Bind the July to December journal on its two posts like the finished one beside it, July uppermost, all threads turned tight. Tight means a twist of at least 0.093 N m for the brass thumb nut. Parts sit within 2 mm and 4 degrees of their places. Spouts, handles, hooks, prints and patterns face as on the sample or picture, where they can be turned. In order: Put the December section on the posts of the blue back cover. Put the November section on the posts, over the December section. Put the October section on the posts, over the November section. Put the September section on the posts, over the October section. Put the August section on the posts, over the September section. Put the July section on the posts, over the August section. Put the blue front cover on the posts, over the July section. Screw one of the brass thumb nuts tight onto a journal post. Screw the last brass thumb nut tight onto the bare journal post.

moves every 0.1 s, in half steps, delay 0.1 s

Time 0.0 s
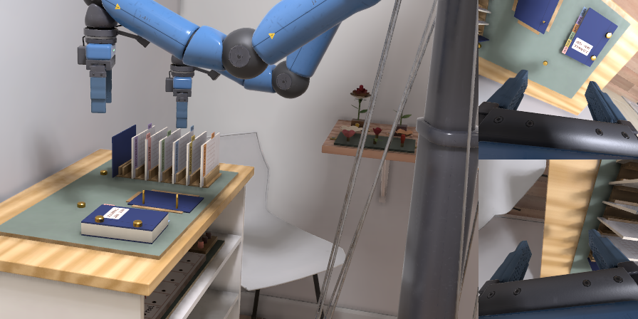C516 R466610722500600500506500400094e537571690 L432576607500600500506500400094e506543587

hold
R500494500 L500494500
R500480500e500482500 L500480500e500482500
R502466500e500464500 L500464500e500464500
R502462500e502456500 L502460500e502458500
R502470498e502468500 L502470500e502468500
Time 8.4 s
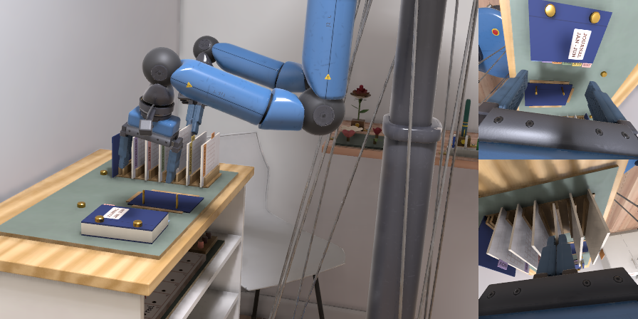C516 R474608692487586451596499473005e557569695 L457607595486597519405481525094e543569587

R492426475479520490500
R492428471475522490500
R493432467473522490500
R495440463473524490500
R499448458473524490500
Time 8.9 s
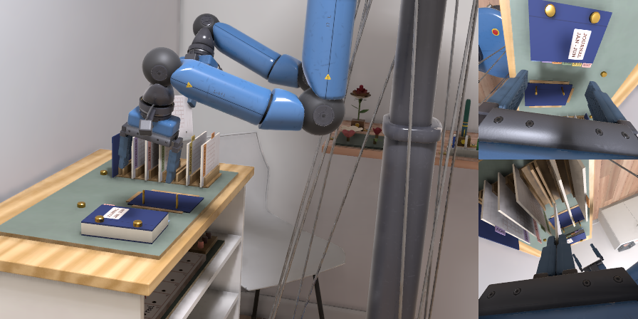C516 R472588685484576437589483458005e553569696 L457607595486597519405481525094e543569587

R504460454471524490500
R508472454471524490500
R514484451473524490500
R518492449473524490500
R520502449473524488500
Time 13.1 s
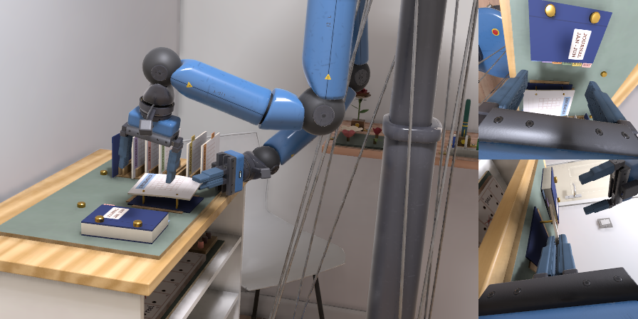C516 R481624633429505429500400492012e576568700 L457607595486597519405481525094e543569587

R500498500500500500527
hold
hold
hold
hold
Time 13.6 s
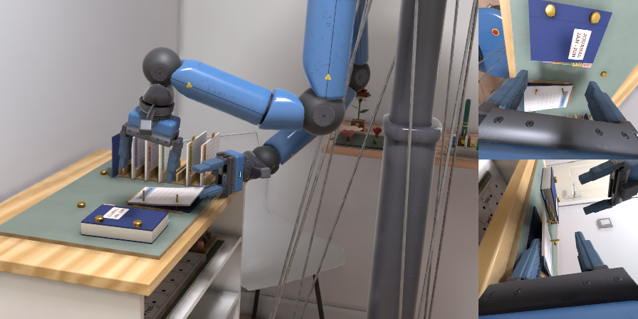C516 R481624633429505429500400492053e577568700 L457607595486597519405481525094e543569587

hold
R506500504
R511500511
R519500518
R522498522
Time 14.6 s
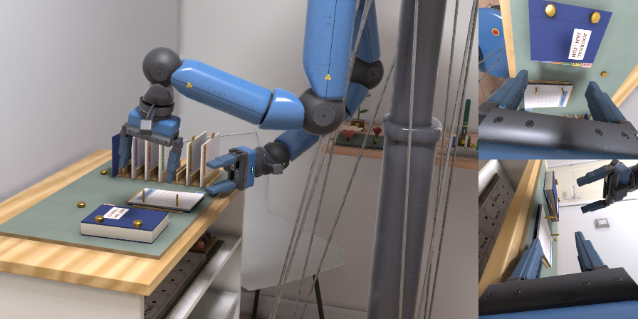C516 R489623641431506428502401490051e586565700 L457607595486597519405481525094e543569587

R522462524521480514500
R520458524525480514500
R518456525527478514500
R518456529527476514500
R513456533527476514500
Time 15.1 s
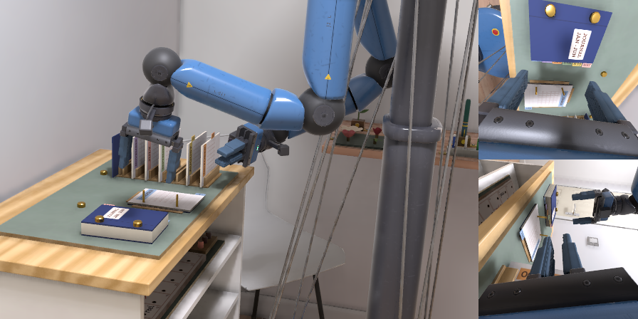C516 R495612648443514419517406471017e597562690 L457607595486597519405481525094e543569587

R509458535527476514500
R503460538527476516500
R495464542527476516500
R488466545527476516500
R478470548525476516500
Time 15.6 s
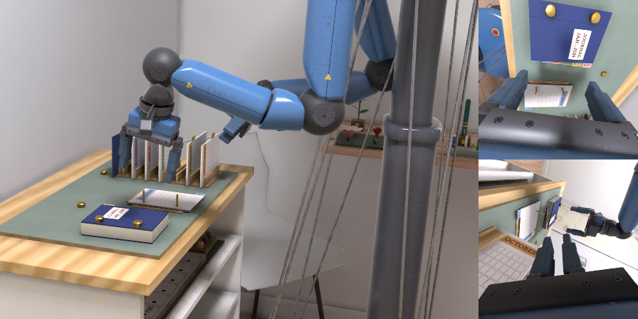C516 R497601658459530414538420454017e593563680 L457607595486597519405481525094e543569587

R470476552525476514500
R460482555527476514500
R453486557527476516500
R449492558525476516500
R445498560527478514500
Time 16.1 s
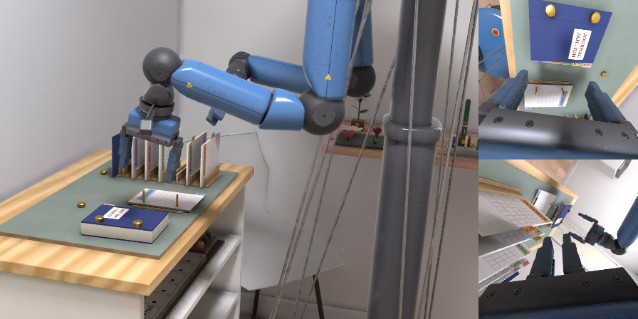C516 R488595673473547416559439447017e575568686 L457607595486597519405481525094e543569587

R443502558527478514500
R443502558527476514500
R443504556527476514500
R442506554527478516500
R444508550527478516500
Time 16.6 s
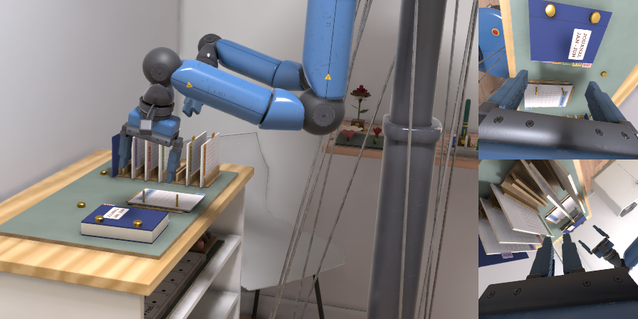C516 R472595690483564425578462450017e553569697 L457607595486597519405481525094e543569587

R446510548527478514500
R447512542527478514500
R449514536527478514500
R453518530527478514500
R458522523525480514500
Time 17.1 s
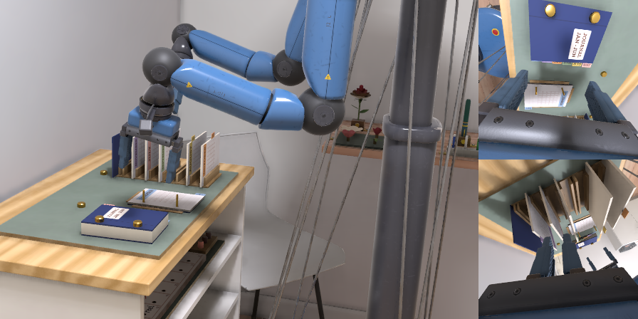C516 R457598702488579440591485462017e536565704 L457607595486597519405481525094e543569587

R469526512521484512500
R480528502515488509500
R490518499508494505500
R496506500504498502500
hold
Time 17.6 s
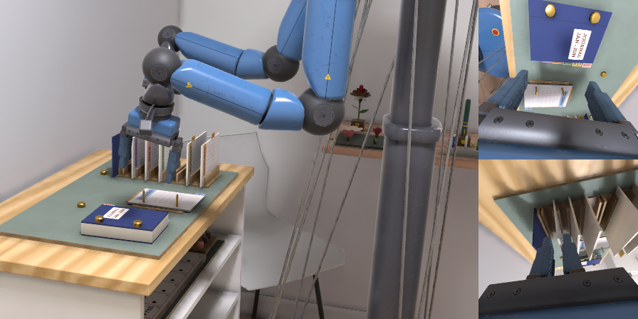C516 R450605705488587451597499474017e531563705 L457607595486597519405481525094e543569587

hold
R500508494
R499520488
R497532482
R496536480
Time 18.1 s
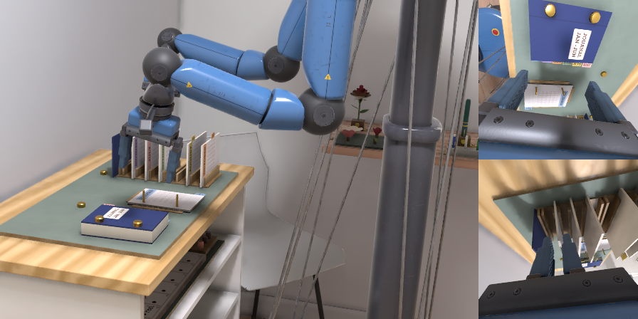C516 R449607704488587452597500475017e531563704 L457607595486597519405481525094e543569587

R495530484
R497520490
R498510494
R502502498
hold
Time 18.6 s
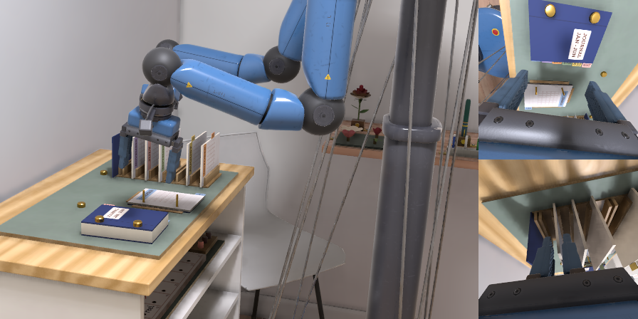C516 R448614700488587452597500475017e531563703 L457607595486597519405481525094e543569587

R500498500500500500482
R500500500
hold
hold
hold
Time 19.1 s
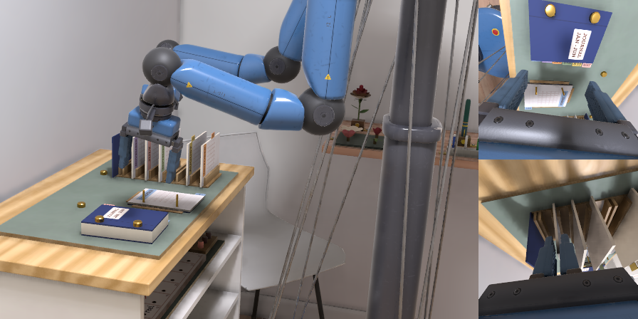C516 R448614700488587452597500475005e532563703 L457607595486597519405481525094e543569587

hold
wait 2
R500486500
R500470500498502500500
R498450494494506498500
R497434486490508495500
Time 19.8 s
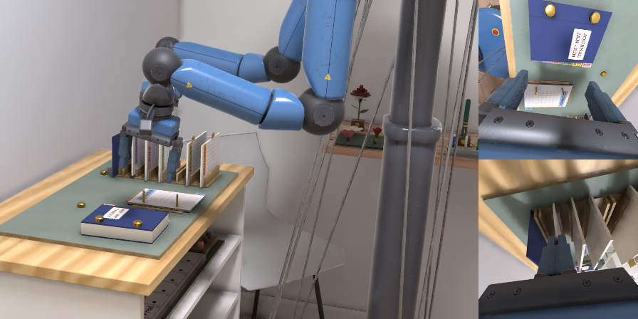C516 R448611700487587452597500474003e532563703 L457607595486597519405481525094e543569587

R494424479484514495500
R490422473479518492500
R491424467475522490500
R497428464473524490500
R507436456471524490500
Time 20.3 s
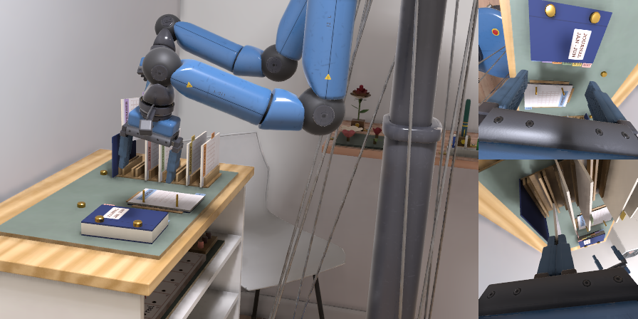C516 R446591694484579441591489461003e529563704 L457607595486597519405481525094e543569587

R518446451471522490500
R528460446471522488500
R537474441471524488500
R541486439473524488500
R545496437473522486500
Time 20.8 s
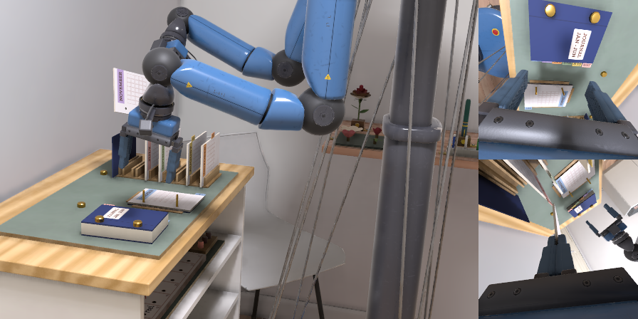C516 R452578680477563426578467447003e538566700 L457607595486597519405481525094e543569587

R549506438473522486500
R553514438473522486500
R553518438473522486500
R553524438473522488500
R553530440473522488500
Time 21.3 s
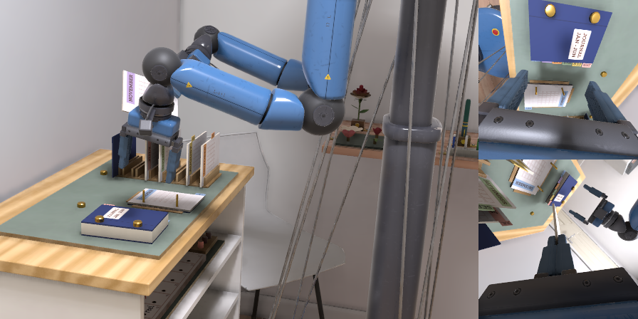C516 R466580662467547418560443443003e561569693 L457607595486597519405481525094e543569587

R553534442473522486500
R548536446473522486500
R546542447473522486500
R542546451473522486500
R538550455473522486500
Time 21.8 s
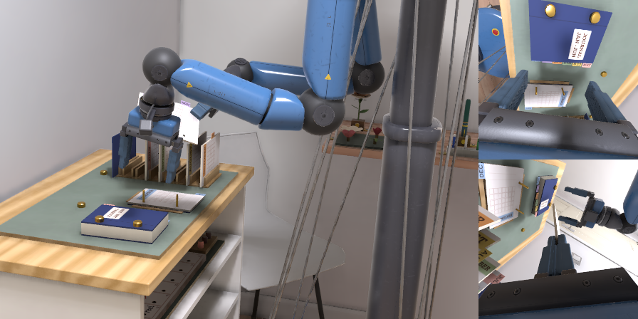C516 R479590646454531417539422450003e586566692 L457607595486597519405481525094e543569587

R531556460473522486500
R521558468473522486500
R508558475473522486500
R498558480473520484500
R485556485475518484500
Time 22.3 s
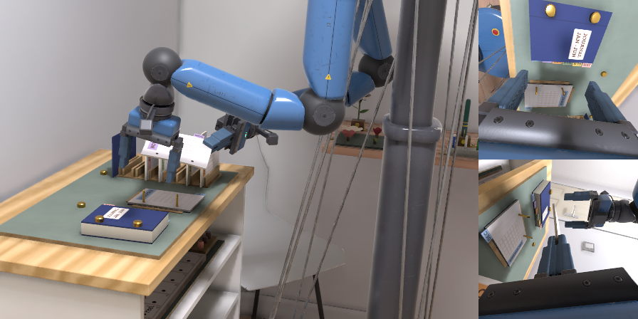C516 R486605636440517422518407467003e592563701 L457607595486597519405481525094e543569587

R477552488477516486500
R477542492479514488500
R478532496483512491500
R488520499490508495500
R496510500
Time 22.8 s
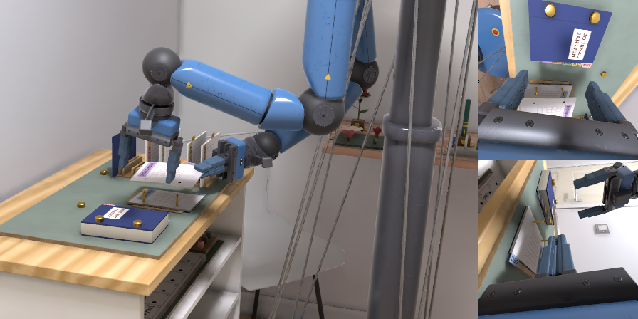C516 R481618633431509429502401485003e582566702 L457607595486597519405481525094e543569587

R500504500498500500500
hold
hold
hold
hold
R502506500500502498500
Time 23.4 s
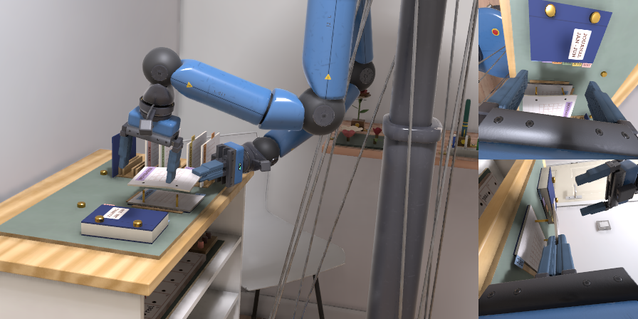C516 R481620633430508429501401487003e580567701 L457607595486597519405481525094e543569587

R504512500502502498500
R502514500
R500512500
R500512500
R500512500
